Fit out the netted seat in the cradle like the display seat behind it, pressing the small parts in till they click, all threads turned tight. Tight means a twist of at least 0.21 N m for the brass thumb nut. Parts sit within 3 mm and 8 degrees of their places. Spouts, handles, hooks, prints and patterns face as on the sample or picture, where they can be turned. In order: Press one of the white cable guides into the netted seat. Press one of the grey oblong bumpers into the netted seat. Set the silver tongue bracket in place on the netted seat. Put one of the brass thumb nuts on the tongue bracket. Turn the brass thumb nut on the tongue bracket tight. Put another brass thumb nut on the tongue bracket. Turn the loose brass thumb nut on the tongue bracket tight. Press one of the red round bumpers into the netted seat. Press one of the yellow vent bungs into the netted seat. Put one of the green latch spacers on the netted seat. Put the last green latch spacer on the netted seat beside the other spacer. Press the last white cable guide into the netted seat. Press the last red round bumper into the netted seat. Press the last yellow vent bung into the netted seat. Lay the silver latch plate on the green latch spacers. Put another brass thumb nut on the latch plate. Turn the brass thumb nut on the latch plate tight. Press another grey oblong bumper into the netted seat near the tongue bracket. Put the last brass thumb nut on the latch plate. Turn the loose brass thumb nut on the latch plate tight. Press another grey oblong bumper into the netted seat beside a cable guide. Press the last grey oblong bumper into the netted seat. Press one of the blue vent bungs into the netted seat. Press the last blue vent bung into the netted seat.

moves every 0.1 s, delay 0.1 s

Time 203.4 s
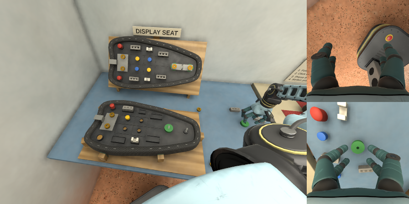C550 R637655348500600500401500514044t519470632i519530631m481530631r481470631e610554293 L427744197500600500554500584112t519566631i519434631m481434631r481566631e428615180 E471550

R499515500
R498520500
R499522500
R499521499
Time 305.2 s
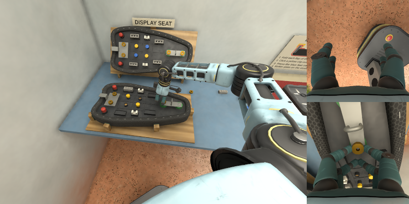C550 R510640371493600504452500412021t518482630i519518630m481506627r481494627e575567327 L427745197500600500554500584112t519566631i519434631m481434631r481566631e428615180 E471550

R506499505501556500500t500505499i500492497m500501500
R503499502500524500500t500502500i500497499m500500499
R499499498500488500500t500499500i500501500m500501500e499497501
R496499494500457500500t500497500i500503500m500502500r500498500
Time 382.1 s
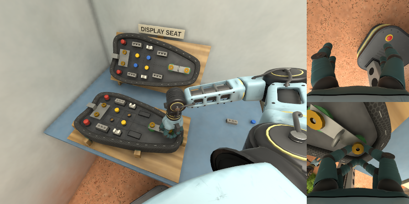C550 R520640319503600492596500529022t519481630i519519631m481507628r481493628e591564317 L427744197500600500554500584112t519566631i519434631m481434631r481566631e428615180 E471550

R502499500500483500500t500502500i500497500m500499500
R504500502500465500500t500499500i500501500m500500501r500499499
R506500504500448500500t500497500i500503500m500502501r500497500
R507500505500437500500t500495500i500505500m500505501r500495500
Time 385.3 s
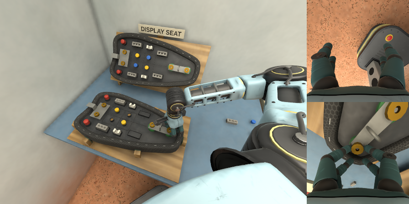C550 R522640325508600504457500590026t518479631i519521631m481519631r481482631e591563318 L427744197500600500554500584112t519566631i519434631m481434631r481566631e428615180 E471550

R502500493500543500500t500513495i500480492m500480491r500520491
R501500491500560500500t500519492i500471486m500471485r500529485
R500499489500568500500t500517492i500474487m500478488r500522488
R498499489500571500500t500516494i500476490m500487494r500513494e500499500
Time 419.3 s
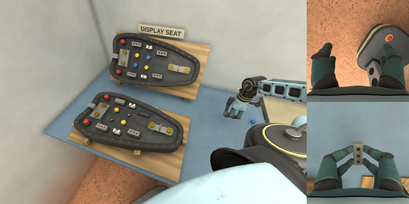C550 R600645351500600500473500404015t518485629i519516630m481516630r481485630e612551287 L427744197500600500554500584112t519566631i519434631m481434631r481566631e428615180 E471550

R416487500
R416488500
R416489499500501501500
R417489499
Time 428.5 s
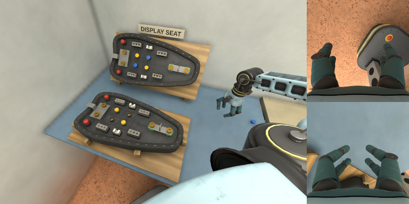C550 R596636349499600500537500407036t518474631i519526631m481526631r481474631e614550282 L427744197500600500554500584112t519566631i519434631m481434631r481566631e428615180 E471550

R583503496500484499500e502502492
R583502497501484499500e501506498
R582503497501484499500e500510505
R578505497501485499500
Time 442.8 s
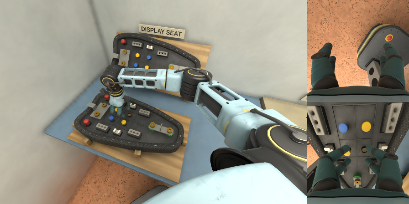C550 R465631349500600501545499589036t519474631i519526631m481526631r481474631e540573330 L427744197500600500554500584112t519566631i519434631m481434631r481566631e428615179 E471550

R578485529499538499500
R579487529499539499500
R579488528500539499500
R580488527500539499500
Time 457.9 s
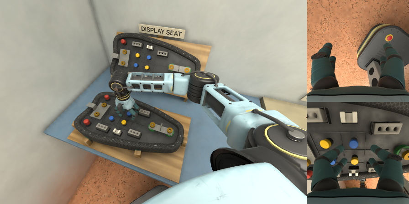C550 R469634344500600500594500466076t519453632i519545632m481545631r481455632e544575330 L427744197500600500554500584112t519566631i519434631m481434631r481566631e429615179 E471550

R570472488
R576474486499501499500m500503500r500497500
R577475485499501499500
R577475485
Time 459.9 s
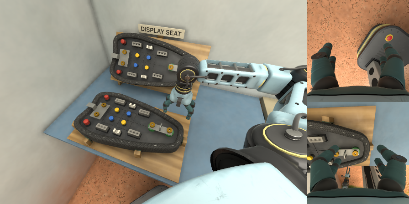C550 R526616334500600500593500464086t519449631i519551631m481552631r481448631e598559311 L427744197500600500554500584112t519566631i519434631m481434631r481566631e428615180 E471550

done
